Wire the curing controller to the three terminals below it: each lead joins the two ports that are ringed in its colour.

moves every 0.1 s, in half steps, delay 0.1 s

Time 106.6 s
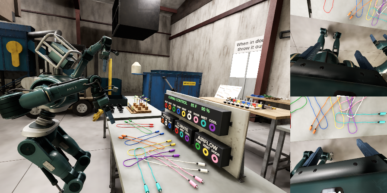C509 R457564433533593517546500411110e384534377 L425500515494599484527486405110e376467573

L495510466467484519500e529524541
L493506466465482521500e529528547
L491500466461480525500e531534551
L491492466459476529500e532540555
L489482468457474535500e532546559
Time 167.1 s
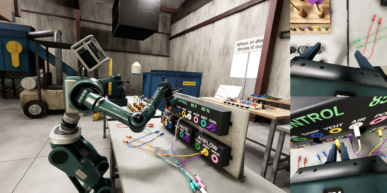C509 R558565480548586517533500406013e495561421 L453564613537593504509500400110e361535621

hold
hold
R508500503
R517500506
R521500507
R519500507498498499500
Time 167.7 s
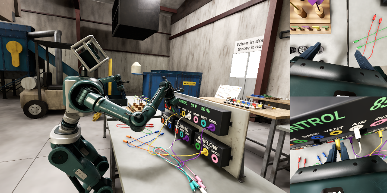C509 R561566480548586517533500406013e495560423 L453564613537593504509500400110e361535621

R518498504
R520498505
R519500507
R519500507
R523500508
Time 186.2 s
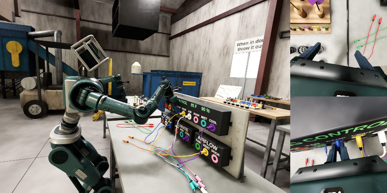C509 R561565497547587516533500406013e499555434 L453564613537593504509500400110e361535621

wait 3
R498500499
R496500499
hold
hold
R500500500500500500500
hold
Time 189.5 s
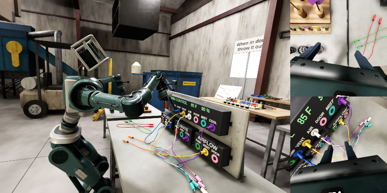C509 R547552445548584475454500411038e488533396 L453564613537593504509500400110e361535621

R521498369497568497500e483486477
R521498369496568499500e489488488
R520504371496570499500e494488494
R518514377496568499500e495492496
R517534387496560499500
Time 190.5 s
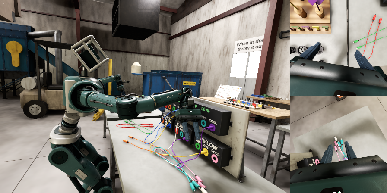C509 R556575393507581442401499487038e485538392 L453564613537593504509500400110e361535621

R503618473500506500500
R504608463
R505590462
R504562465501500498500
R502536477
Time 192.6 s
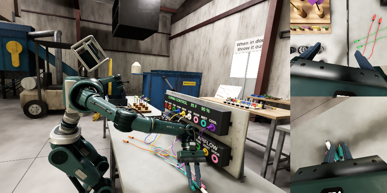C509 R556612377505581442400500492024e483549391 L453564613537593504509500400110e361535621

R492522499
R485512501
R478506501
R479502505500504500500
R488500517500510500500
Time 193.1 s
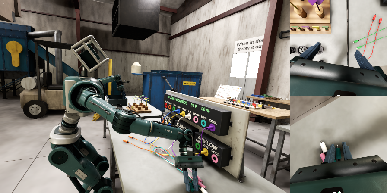C509 R553616376504581441400500493024e481550389 L453564613537593504509500400110e361535621

R500500525500514500500
R505500529500514500500
R503500527500512500500
R503498516500508500500
hold
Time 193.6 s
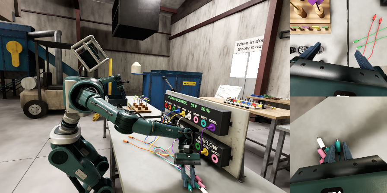C509 R552616383498581441400500504024e484551394 L453564613537593504509500400110e361535621

R500500500
hold
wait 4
R501500498
hold
hold
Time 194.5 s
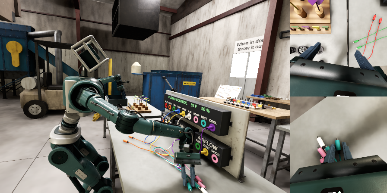C509 R552616383497581441400500504024e484551394 L453564613537593504509500400110e361535621

hold
R500500500500500500476
hold
hold
hold
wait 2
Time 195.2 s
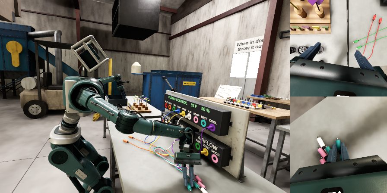C509 R552616383497581441400500504014e484551394 L453564613537593504509500400110e361535621

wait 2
R497482501500494500500
R492460504500486500500
R481432512500470500500
R470418524500456500500
R459422538500444500500
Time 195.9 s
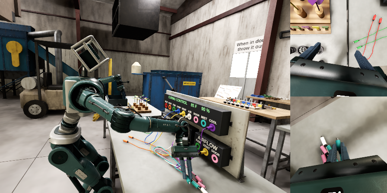C509 R549603385510581442401500484014e477545384 L453564613537593504509500400110e361535621

R450440552499438502500
R448458564499432502500
R449472571499430502500
R456482578500430500500
R460486583500432500500
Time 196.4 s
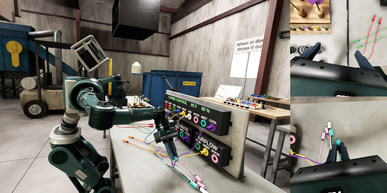C509 R536593402541581457428500431014e462538372 L453564613537593504509500400110e361535621

R464492589500432500500
R469494595499430502500
R470496596499432502500
R472498598500432500500
R470500602502432501500
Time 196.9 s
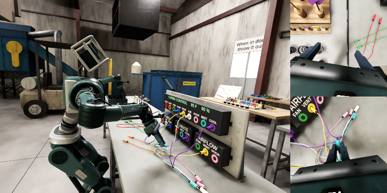C509 R527591426558581488481499402014e456536369 L453564613537593504509500400110e361535621

R470500610502432501500
R473506620500440500500e538512518
R479514624500452500500e564520535
R495522623500468500500
R514528615500482500500
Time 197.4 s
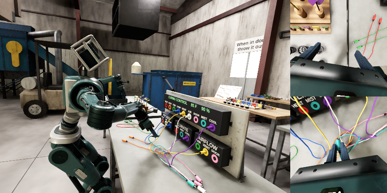C509 R521594457556581517529499404014e468541376 L453564613537593504509500400110e361534621

R547530595
R580528575502496501500
R602524553502498501500e556516564
R610520537
R611512527
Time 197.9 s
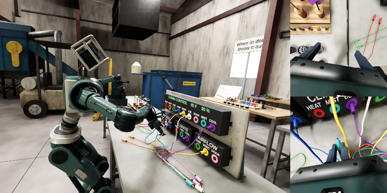C509 R541601476555581519534500406014e486548395 L453564613537593504509500400110e361535621

R601508521
R578504513
R552502508
R528500504
hold
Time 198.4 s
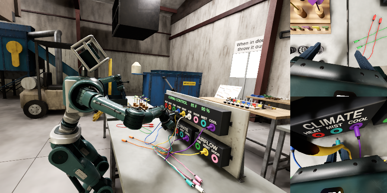C509 R559603480555581519533500406014e491550404 L453564613537593504509500400110e361535621

hold
hold
hold
hold
hold
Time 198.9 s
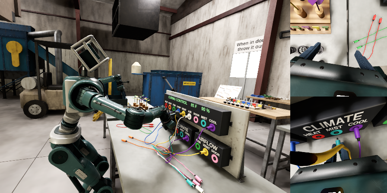C509 R559603480555581519533500406014e491550405 L453564613537593504509500400110e361535621

hold
R512500502499500502500
R524498504
R527498507
R523498506
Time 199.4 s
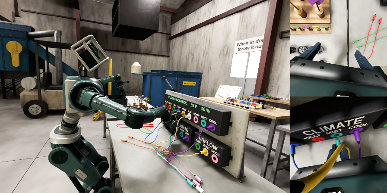C509 R563602480554582519533500406014e492550407 L453564613537593504509500400110e361535621

R519498507
R520498505500502500500
R522498504
R522498504
hold
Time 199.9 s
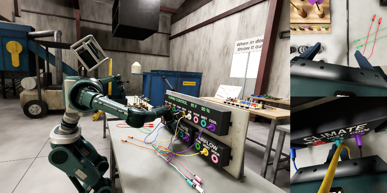C509 R565602482553583519533500406014e494550410 L453564613538593504509500400110e361535621

R518500502
hold
hold
R507498498
R501498496e498492493
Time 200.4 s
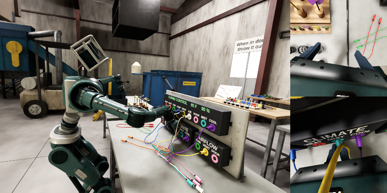C509 R565602482553582519533500406014e494550410 L453564613537593504509500400110e361535621

R499498497
hold
R501498498
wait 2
R501498498500500500524
hold
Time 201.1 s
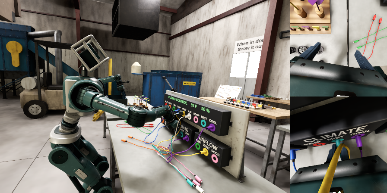C509 R565602482554582519533500406015e494550409 L453564613537593504509500400110e361534621

hold
hold
hold
hold
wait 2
R491494497
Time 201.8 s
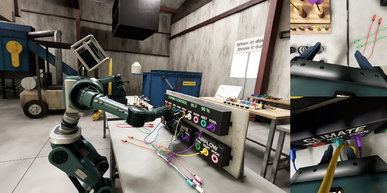C509 R565602481554582519533500406038e494550409 L453564613537593504509500400110e361534621

R475480493500502500500
R448468484500510500500
R420464474499518502500
R396468463499526504500
R384476455499534504500e475484455
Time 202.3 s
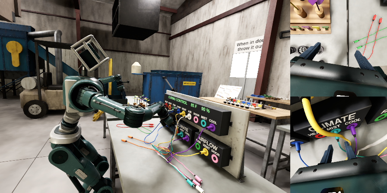C509 R550595476556582512522500402038e489547400 L453564613537593504509500400110e361534621

R385482442499540504500
R393482424501544504500
R418480401501544504500
R445480381501544504500
R474482368501544504500
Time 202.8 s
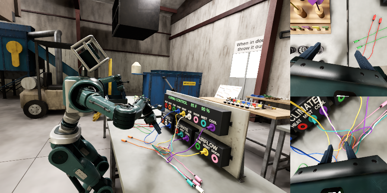C509 R526589454555583492485500401038e479543386 L453564613537593504509500400110e361535621

R497486363501542504500
R518492364501542504500
R533496370501540504500
R543500371499540502500
R548502375499540502500
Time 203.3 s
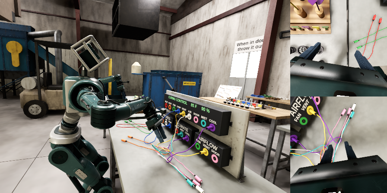C509 R532587420546585474450500414038e463538373 L453564613537593504509500400110e361535621

R553506379501540503500
R561512386501540503500
R571522396502540501500e527504514
R580534405502540501500
R584544419502536501500
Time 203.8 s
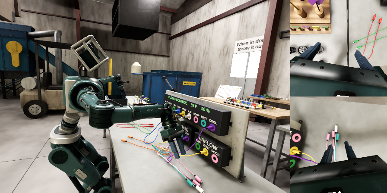C509 R549591390532586461422500438038e467539375 L453564613537593504509500400110e361535621

R576560434499528502500
R560562451500520500500
R536554470
R517536487
hold
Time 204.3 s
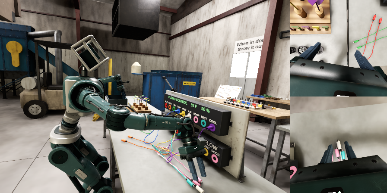C509 R562605379524587457413500451038e477545384 L453564613537593504509500400110e361535621

hold
R501500503
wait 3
R499500502500502500500
R501500503
R501500503500500500500
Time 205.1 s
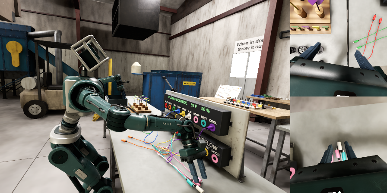C509 R562605379524587456413500451038e477545384 L453564613537593504509500400110e361535621

hold
hold
hold
R503516491500500500486
R507534486
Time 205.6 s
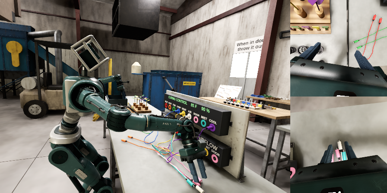C509 R563606379525587456413500451037e477545385 L453564613537593504509500400110e361535621

R507542487
R505538493
R498530493
R493524495
R484514492500502500500
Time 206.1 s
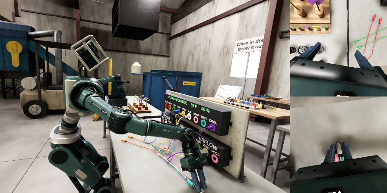C509 R563615376524587456413500451024e478548386 L453564613537593504509500400110e361535621

R479506495500506500500
R481500506500514500500
R490500518500520500500
R496500518500516500500
hold
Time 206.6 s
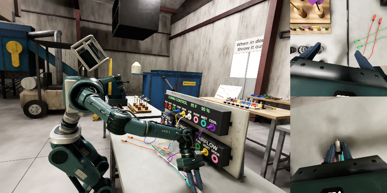C509 R559616378519587454408500461024e478549386 L453564613537593504509500400110e361535621

hold
hold
hold
R502500501500500500477
hold
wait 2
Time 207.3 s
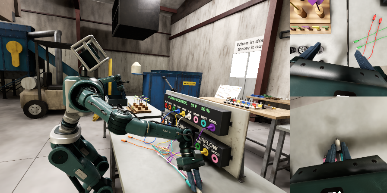C509 R559616378519587454408500461015e478549386 L453564613537593504509500400110e361535621

hold
hold
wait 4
R499500497
hold
hold
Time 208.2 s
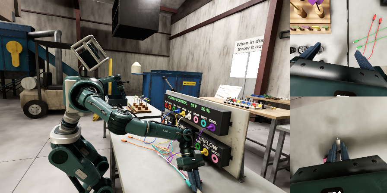C509 R559616378519587454408500461014e478549386 L453564613537593504509500400110e361535621

hold
R492480504500496500500e491486488
R485458507500490500500e480470474
R472434518502480501500
R459420532502468501500
